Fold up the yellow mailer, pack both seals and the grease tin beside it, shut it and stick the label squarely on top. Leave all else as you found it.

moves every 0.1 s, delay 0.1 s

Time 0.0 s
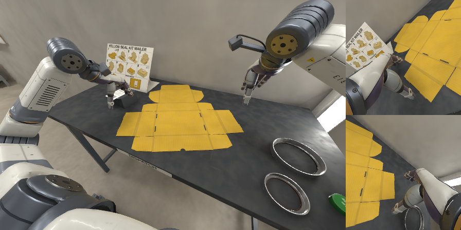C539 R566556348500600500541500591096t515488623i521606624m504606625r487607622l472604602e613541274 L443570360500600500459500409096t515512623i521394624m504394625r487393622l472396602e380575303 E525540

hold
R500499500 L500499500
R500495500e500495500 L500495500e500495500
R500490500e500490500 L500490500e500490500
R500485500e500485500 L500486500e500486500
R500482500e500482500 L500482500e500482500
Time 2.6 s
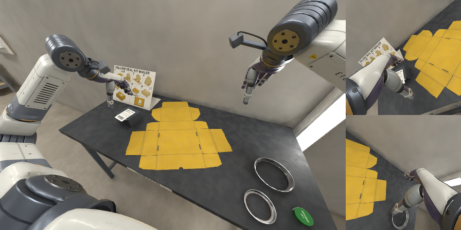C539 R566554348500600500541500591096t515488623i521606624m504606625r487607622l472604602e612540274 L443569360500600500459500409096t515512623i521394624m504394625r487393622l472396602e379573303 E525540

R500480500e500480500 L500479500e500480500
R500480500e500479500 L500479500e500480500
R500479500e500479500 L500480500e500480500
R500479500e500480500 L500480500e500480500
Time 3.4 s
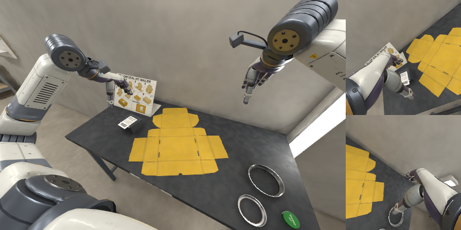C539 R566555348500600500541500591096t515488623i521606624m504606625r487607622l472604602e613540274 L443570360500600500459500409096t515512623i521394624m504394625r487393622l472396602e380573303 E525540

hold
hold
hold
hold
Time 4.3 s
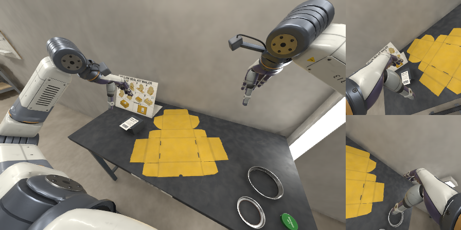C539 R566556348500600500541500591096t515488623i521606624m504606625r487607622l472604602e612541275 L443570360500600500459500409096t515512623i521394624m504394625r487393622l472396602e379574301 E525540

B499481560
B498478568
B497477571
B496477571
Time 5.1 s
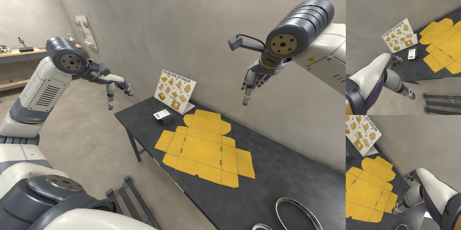C539 R566556348500600500541500591096t515488623i521606624m504606625r487607622l472604602e612541275 L443570360500600500459500409096t515512623i521394624m504394625r487393622l472396602e379575301 E525540

B498495518
hold
hold
hold
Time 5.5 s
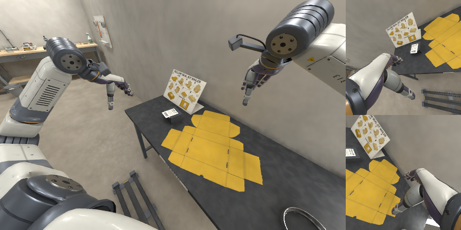C539 R566556348500600500541500591096t515488623i521606624m504606625r487607622l472604602e613541274 L443570360500600500459500409096t515512623i521394624m504394625r487393622l472396602e380575303 E525540

hold
hold
hold
hold
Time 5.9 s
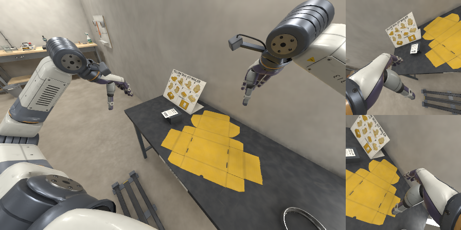C539 R566556348500600500541500591096t515488623i521606624m504606625r487607622l472604602e613541274 L443570360500600500459500409096t515512623i521394624m504394625r487393622l472396602e380574303 E525540

hold
E491505
E468518
E438534
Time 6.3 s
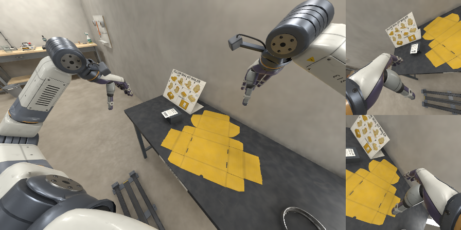C540 R564556350500600500539500592096t515488623i521606624m504606625r487607622l472604602e612541276 L441570359500600500461500408096t515512623i521394624m504394625r487393622l472396602e379574301 E524541

E417546
E414547
E435536
hold
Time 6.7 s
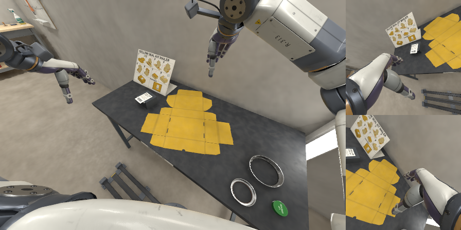C550 R524553365500600500508500600096t515488623i521606624m504606625r487607622l472604602e592538311 L404567335500600500492500400096t515512623i521394624m504394625r487393622l472396602e363571260 E505551

hold
hold
hold
hold
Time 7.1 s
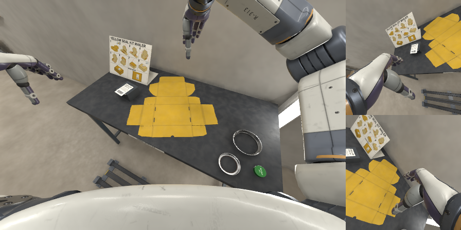C553 R513552367500600500499500600096t515488623i521606624m504606625r487607622l472604602e585537319 L396566327500600500501500400096t515512623i521394624m504394625r487393622l472396602e361571249 E500554

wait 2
Rm500498500
Ri498500500m500481499r500489501l500498501
Ri496500500m500456485r500458494l502476507
Ri495500500m502445462r502436467l506446496
Rm502458456r503449447l507439468
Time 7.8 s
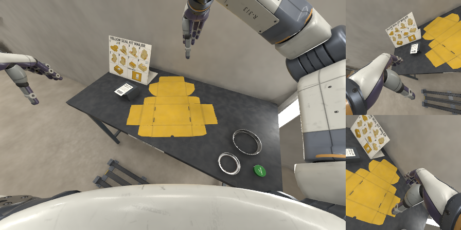C553 R513552367500600500499500600086t515488623i518605624m504573618r487578620l473590608e586537319 L396566327500600500501500400096t515512623i521394624m504394625r487393622l472396602e362571249 E500554

Ri498500500m502482468r502476456l504462454
Rl502488463
Rm500499494l500500483
Rm500500496r500501495l501500494
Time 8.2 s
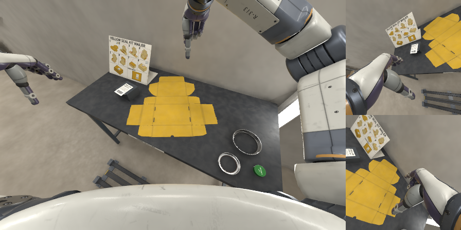C553 R513552367500600500499500600072t515488623i516605624m506544578r490539570l478539563e586537319 L396566327500600500501500400096t515512623i521394624m504394625r487393622l472396602e361571249 E500554

Rr500500498 Lm500502500
Rr500500498 Li498500500m500519499r500511501l500502501
Rr500500499 Li496500500m500544485r500542494l502524507
Li495500500m501555462r502564467l506554496
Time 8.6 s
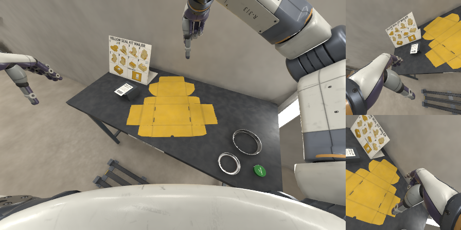C553 R513552367500600500499500600072t515488623i516605624m506544575r490540568l479539559e585537319 L396566327500600500501500400096t515512623i520394624m504406625r487400622l472398603e361571249 E500554

Lm502542456r503552448l507561468
Li498500500m502518468r502524456l504538454
Lm501504487l502512463
Lm501501494r500500495l500500483
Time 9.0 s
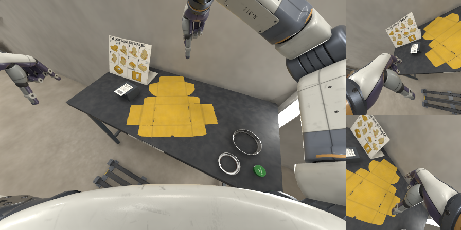C553 R513552367500600500499500600072t515488623i516605624m506544575r490540567l479539559e585537319 L396566327500600500501500400072t515512623i516395624m506456579r490460571l478461565e361571249 E500554

Lm500500496r500499495l501500494
Lr500499496
R498502500499499501500 Lm500500498
R496506499498498502500
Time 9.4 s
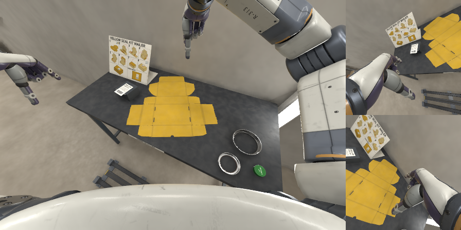C553 R512552367499600500499500600072t515488623i516605624m506544575r490540567l479539559e585537319 L396566327500600500501500400072t515512623i516395624m506456575r490460567l479461559e362571249 E500554

R493509498496497504500
R490512497494496506500e503506500
R487515496493495508500e503507500
R484518494492494510500e504510500
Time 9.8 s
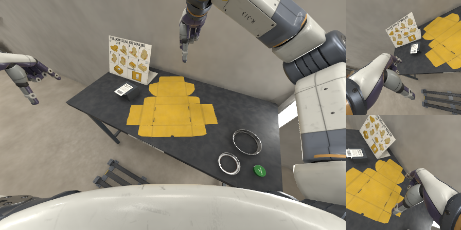C553 R509556366493600493494507600072t515488623i516605624m506544575r490540567l479539559e586540319 L396566327500600500501500400072t515512623i516395624m506456574r490460567l479461559e362571249 E500554

R481519493490493512500e502512501
R479520491489493514500e503515501
R477520489487493516500e505518500
R475518487486493519500e504521500
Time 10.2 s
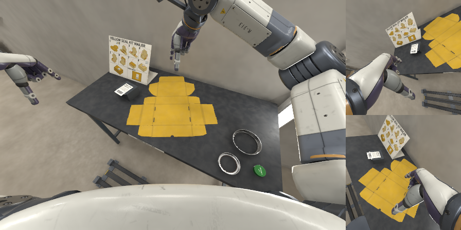C553 R499565362477594477482519596072t515488623i516605624m506544575r490540567l479539559e587545320 L396566327500600500501500400072t515512623i516395624m506456574r490460567l479461559e362571249 E500554

R474516487485494522500e505522499
R473513487483496524500e506522498
R473509487481498526500e505524498
R475504490480500528500e505526497
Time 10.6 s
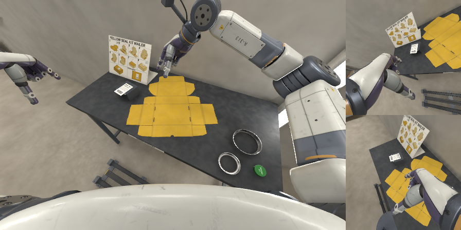C553 R486570354449570451464534587072t515488623i515605624m506544575r490540567l479539559e589556319 L396566327500600500501500400072t515512623i516395624m506456574r490460567l479461559e361570249 E500554

R478500494479503530500e507528495
R481496501478506532500e506530494
R486494509476510532500e507531492
R493494518474514532500e507530491
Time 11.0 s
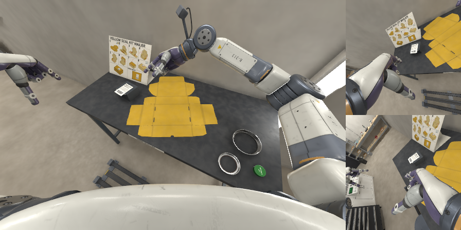C553 R476567354423523441453542578072t515488623i515605624m506544575r490540567l479539559e591568317 L396566327500600500501500400072t515512623i516395624m506456574r490460567l479461559e362571249 E500554

R501497528472518532500e508531489
R510504539471522531500e508532487
R520515549469526529500e507533485
R531528555467530526500e508532483
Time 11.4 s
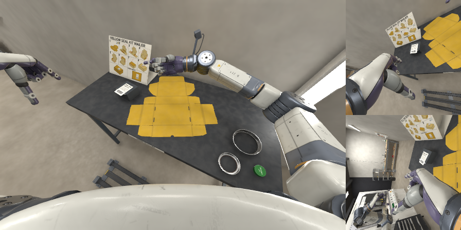C553 R479566370411465470455554571072t515488623i515605624m506544575r490540567l479539559e594580312 L396566327500600500501500400072t515512623i516395624m506456574r490460567l479461559e361571249 E500554

R541546558464533522500e508532481
R550565556462535518500e507531480
R557583549460536515500
R560595536458535512500e507527479
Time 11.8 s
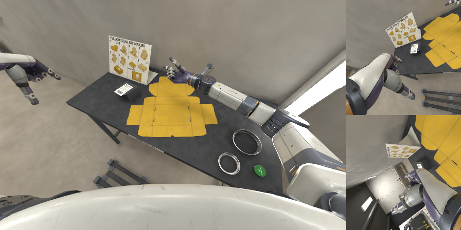C553 R500591397426444539469578554072t515488623i515605624m506544575r490540567l479539559e597594304 L396566327500600500501500400072t515512623i516395624m506456574r490460567l479461559e362571249 E500554

R556595520459532511500e505523481
R546589507458527512500e503517485
R530568498463520515500e500512490
R510538496469513518500e497505498
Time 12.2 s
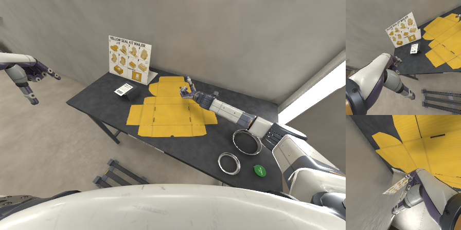C553 R520627403459471586467593515072t515488623i515606624m506544575r490540567l479539559e599601297 L396566327500600500501500400072t515512623i516395624m506456574r490460567l479461559e361571249 E500554

R497522496472510521500e495502502
R489510496475508523500e494500505
R485505495476506524500e494499505
R483503493476505524500e494499505
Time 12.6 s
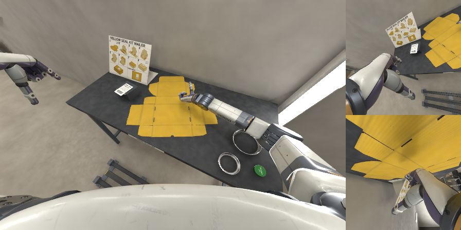C553 R517634401475497597439578487072t515488623i515606624m506544575r490540567l479539559e596602298 L396566327500600500501500400072t515512623i516395624m506456574r490460567l479461559e362570249 E500554

R481501491476504524500e494499505
R479499489476503524500e494499505
R478496488477503523500
R477493487477502522500
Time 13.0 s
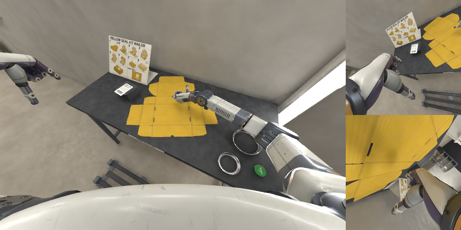C553 R509635397477523595416544469072t515488623i515606624m506544575r490540567l479539559e594602300 L396566327500600500501500400072t515512623i516395624m506456574r490460567l479461559e361570249 E500554

R476491487478501522500e494498505
R476487487479500522500e494498505
R476485487478500521500e493499505
R475483488475499521500e490499507
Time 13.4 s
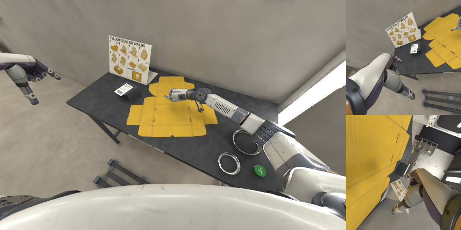C553 R498631391467544584408504461072t515488623i515606624m506544575r490540567l479539559e591601302 L396566327500600500501500400072t515512623i516395624m506456574r490460567l479461559e361571249 E500554

R475483492469499518500e483497511
R480489497467500510500e477494515
R489497502470501501500e475492516
R497505504475502494500e476492515
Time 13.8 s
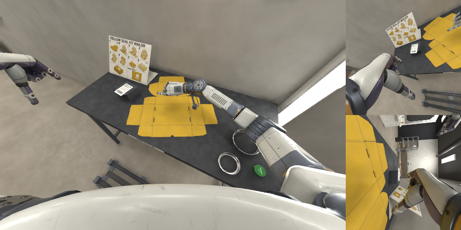C553 R490628388459570558409474468072t515488623i515606624m506544575r490540567l479539559e583599308 L396566327500600500501500400072t515512623i516395624m506456574r490460567l479461559e362571249 E500554

R502507504477503491500e477491513
R504507502478505490500e479491512
R505506500480506490500e481491510
R506505499482506490500e483492509
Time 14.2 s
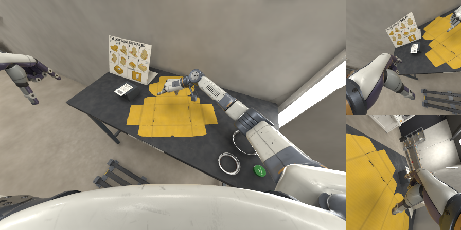C553 R492631388471588537405477480072t515488623i515606624m506544575r490540567l479539559e575596312 L396566327500600500501500400072t515512623i516395624m506456574r490460567l479461559e361570249 E500554

R506504499483507490500e484492508
R506503498485507491500e485493507
R505502497486506492500e487492506
R505502497488506493500e489494505
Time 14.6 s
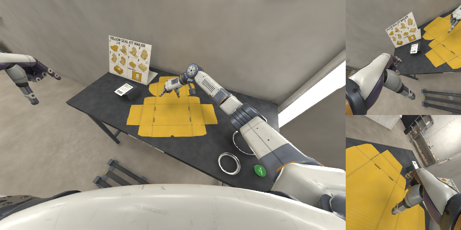C553 R495633386486598516401487493072t515488623i515606624m506544575r490540567l479539559e569593315 L396566327500600500501500400072t515512623i516395624m506456574r490460567l479461559e362571249 E500554

R504501497490505493500e490495504
R504500497492504494500e492496503
R503500498494503496500e494497502
R502500499496502497500
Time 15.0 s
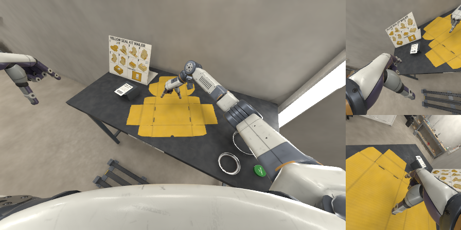C553 R497633385496600502400496502072t515488623i515606624m506544575r490540567l479539559e564590317 L396566327500600500501500400072t515512623i516395624m506456574r490460567l479461559e362570249 E500554

R501500499498501498500
hold
hold
R500503500 L503502501t500499500i500501500
R500518500 L517512504503504499500t500488501i500511501
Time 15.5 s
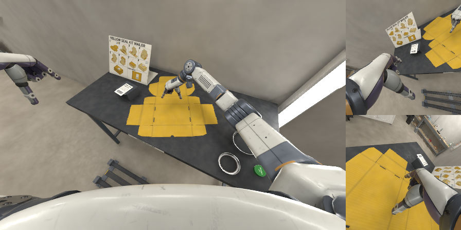C553 R497633384498600500400498503072t515488623i515606624m506544575r490540567l479539559e563590317 L396566327500600500501500400072t515512623i516395624m506456574r490460567l479461559e361570249 E500554

R499536501500501499500 L533523508505508498500i500512501
R499546501 L542530510506509498500t500487499i499515495
R500546501 L543530510507509498500t500489494i500514488
R501540500 L543530510507509497500t500487486i500514483
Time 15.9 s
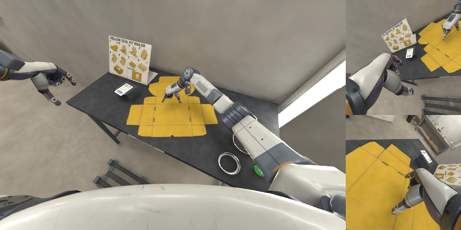C553 R497646384499600500400499504072t515488623i515606624m506544575r490540567l479539559e560593316 L407574330502600505492506400052t515500624i515409624m506456574r490460567l479461559e363576250 E500554

R500534499 L542530510507509497500t500488484i500505491
R500525500 L541529510507509497500t500495491i501503494
R500518500 L542529510506509497500t500498497i500501499
R500509501 L542529510506509497500t500492500i501508498m500500498r500500498l500499499
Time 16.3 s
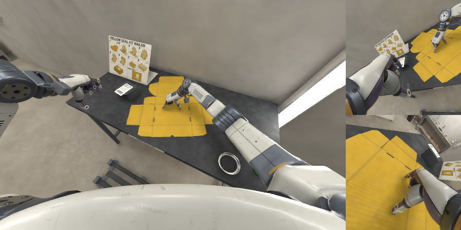C553 R497661384498600500400498504073t515487623i516606624m506544575r490540567l479539559e552595315 L428589335507598516478517404031t515485609i516422609m506456574r490460567l479461559e368588255 E500554

R501507498 L542530511507509498500t500496499i500503499m500500499r500500499l500499500
R502507490 L542531512507510498500t501490496i501509497m500500498r500500497l500500498e523536508
R502507481t500503501 L542530512507510497500t501503498i500496500m500500501r500500501l500500501
R503507475 L542530511506509497500t500504499r500500501
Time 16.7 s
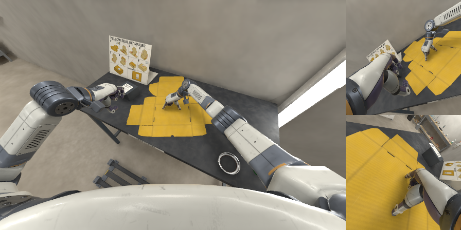C553 R497662383499600501400499504075t511486622i514606623m506544575r490540567l479539559e557599312 L446601340513596523465527410020t516478607i517429607m506456573r490460565l479461558e378602259 E500554

R503506472t505504502 L542530510506509498500i499494501
R502506472t506504502 L541530510507509498500m500500501
R501506473t507505502e522514486 L541530510507509497500t500501500
R501506473t507505502e521511487 L541531509506508497500
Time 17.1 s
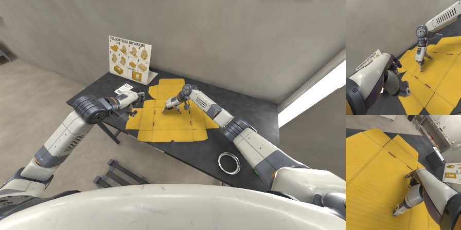C553 R497662374499600502400499504075t511486622i515607623m506544575r490540567l479539559e565605308 L462612344519594529456535417028t516483607i516423608m506456574r490460566l478461560e386612261 E500554

R501506473t507505502i501498501 L540532505506508498500
R501506472t507505502 L536535495506508498500
R502507472t506506502 L530536484505507498500
R502507473t506506502i501498501 L521535471504505498500
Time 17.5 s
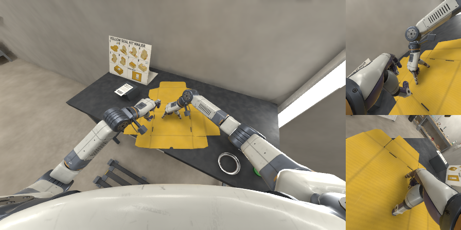C553 R497662362499600501400499504074t515486622i515606623m506544575r490540567l479539559e575610301 L480628345527590535447544428029t516483607i516423608m506456574r490460566l478461560e397623256 E500554

R501507474 L513531463
R501507482t506507502i502497501 L506529457501501499500
R501507491 L501526455
L499526455
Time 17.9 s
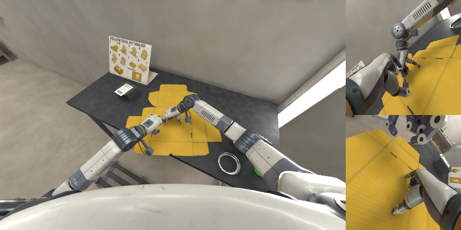C553 R498662355499600502400499504073t515487623i515606623m506544575r490540567l479539559e579612298 L486641329529588537445547431029t516483607i516423608m506456574r490460566l478461560e398625237 E500554

L499526455
L499525455
Rt506508502 L499524457
Ri500497501 L500515473
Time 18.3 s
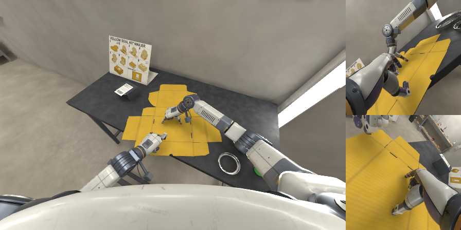C553 R498662355499600501400499504074t515487622i516606623m506544575r490540567l479539559e579612298 L485652309529588537445547431029t516483607i516423608m506456574r490460566l478461560e399621215 E500554

hold
L500501501
Rt507508502
Rt507506502i501496501
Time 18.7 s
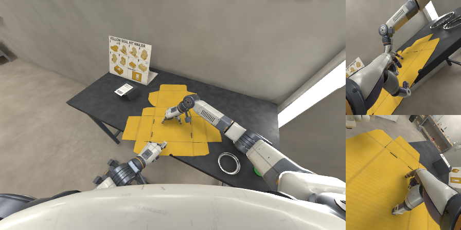C553 R498662355500600501400500504073t515487622i515606623m506544575r490540567l479539559e579612298 L485654304529588537445547431029t516483607i516423608m506456574r490460566l478461560e399620212 E500554

R500507497499500501500t506505501
Ri500495502
Rt506504501i500494502 L500501502
Ri500492502
Ri501491502
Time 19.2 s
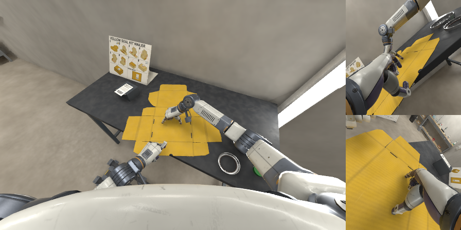C553 R498662355500600501400500503073t515488622i515606624m506544575r490540567l479539559e578612298 L485654305529588537445547431029t516483607i516423608m506456574r490460566l478461560e399620213 E500554

hold
R501507497i500490503
Ri500489503
Ri500488503
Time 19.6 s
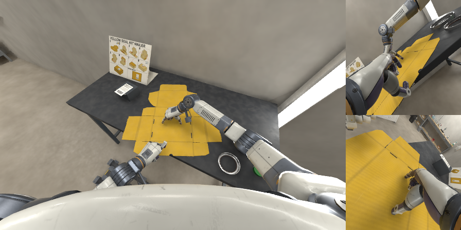C553 R497662355499600501400499503071t516487622i515603624m506544575r490540567l479539559e579612298 L485655305529588537445547431029t516483607i516423608m506456574r490460566l478461560e399620213 E500554

Rt505504500i501488503
hold
Rt505504500
Rt502504500
Rt500504501
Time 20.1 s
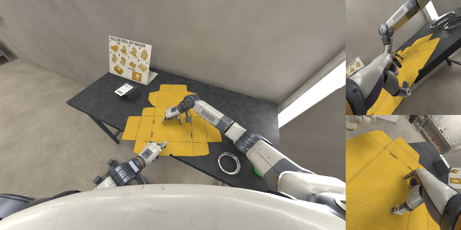C553 R497661355498600501400498503070t516488622i515601625m506544575r490540567l479539559e579612298 L485655305529588537445547431029t516483607i516423608m506456574r490460566l478461560e399620213 E500554

Rt499504501
Rt502504501
Rt500504501
Rt502504501
Rt503505501
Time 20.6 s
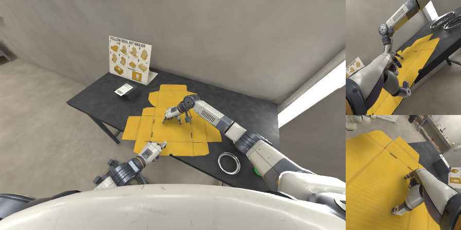C553 R497661355499600501400498504070t516488622i515601625m506544575r490540567l479539559e579613298 L485655305529588537445547431029t516483607i516423608m506456574r490460566l478461560e399620213 E500554

hold
hold
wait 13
R506490499 L498500501500501500500
R513474500499501500500 L497499501500502500500
